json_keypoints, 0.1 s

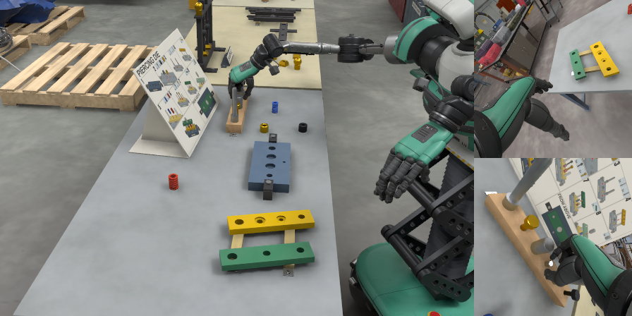R 605 -459 50, -1 -27 -96, 100 -6 0, 13, tips 15 27 124, 15 66 125, 6 44 74, -10 40 66, -22 39 59. L 498 397 214, 1 1 -100, -98 -19 -1, 96, tips 15 12 123, 21 -106 124, 4 -106 125, -13 -107 122, -28 -104 102. Base. Camera 1046 1140 782, -22 -83 -51, -97 26 0
{"right": {"points": [606.6, -426.5, 165.7, 588.5, -457.7, 50.1, 621.2, -459.5, 50.1], "thumb": [15.2, 27.1, 124.3], "index": [15.5, 65.9, 125.4], "middle": [6.1, 44.1, 74.2], "ring": [-9.9, 40.2, 65.8], "little": [-21.5, 39.0, 59.4]}, "left": {"points": [497.8, 396.1, 333.5, 441.5, 385.7, 213.2, 555.3, 408.1, 213.9], "thumb": [15.1, 12.0, 123.1], "index": [21.1, -105.7, 124.2], "middle": [4.0, -106.2, 125.3], "ring": [-12.5, -106.9, 121.6], "little": [-28.1, -104.4, 102.2]}, "base": [0.0, 0.0, 0.000]}

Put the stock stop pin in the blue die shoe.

{"right": {"points": [606.6, -426.3, 165.8, 592.3, -457.7, 50.2, 617.4, -459.1, 50.2], "thumb": [15.2, 33.1, 124.3], "index": [15.4, 60.9, 125.4], "middle": [6.0, 44.0, 74.2], "ring": [-9.9, 40.8, 65.8], "little": [-21.3, 39.1, 59.3]}, "left": {"points": [497.9, 396.1, 333.4, 441.6, 385.7, 213.1, 555.4, 408.1, 213.8]}}
